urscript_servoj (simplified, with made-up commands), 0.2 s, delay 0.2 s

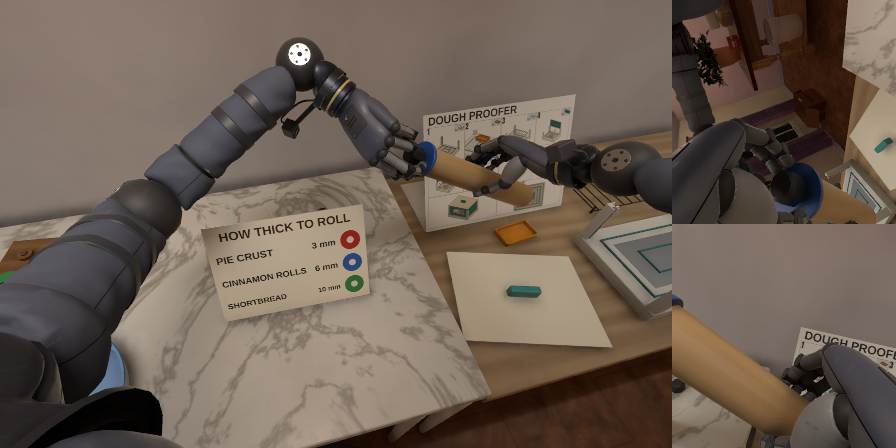R joints 97 39 -116 84 -45 14 173, 649 -80 239, -1 53 -85, 88 41 25, 41, tips 15 18 124, 21 74 125, 4 74 125, -13 75 122, -28 72 109. L joints 60 30 -41 83 -68 82 46, 573 44 318, 46 -74 -49, 88 47 11, 42, tips 15 -18 125, 24 -75 125, 6 -75 125, -10 -40 66, -21 -39 59. Torso joints 813. Base. Camera 124 24 660, 61 20 -77, 31 -95 0
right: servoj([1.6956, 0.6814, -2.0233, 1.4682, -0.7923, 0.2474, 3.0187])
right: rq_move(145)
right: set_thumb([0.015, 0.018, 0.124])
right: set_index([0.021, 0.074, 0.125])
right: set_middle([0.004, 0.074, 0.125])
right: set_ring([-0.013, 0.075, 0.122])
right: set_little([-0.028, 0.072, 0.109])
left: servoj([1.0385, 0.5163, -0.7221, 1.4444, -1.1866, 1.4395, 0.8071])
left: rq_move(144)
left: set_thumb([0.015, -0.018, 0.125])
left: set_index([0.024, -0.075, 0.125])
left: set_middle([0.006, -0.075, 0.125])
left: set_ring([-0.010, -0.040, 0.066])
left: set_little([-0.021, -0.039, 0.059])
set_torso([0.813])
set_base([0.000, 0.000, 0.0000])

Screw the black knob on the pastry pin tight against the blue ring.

right: servoj([1.7025, 0.6838, -2.0269, 1.4732, -0.7926, 0.2475, 3.0228])
right: rq_move(184)
right: set_thumb([0.015, 0.061, 0.108])
right: set_index([0.020, 0.052, 0.119])
right: set_middle([0.005, 0.060, 0.120])
right: set_ring([-0.012, 0.069, 0.120])
right: set_little([-0.028, 0.070, 0.109])
left: servoj([0.7441, 0.5668, -0.5751, 1.5903, -0.9994, 0.9777, 1.3797])
left: set_index([0.024, -0.074, 0.125])
left: set_little([-0.021, -0.040, 0.059])
set_base([0.000, 0.000, -0.0004])
